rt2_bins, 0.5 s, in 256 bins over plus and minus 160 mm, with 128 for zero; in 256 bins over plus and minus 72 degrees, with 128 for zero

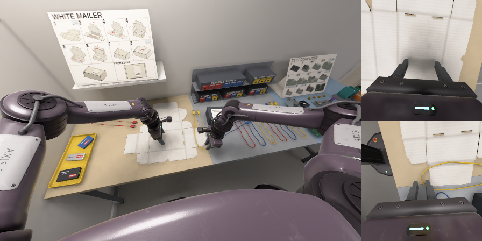R 404 -238 55, 1 17 -98, 99 -10 -1, 20. L 521 6 46, -2 -21 -98, -99 11 0, 70. Base. Camera 130 -19 688, 60 -14 -79, -22 -98 0

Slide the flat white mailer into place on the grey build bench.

0 128 130 99 128 128 128 209 128 128 103 128 128 128 93 128 128 128
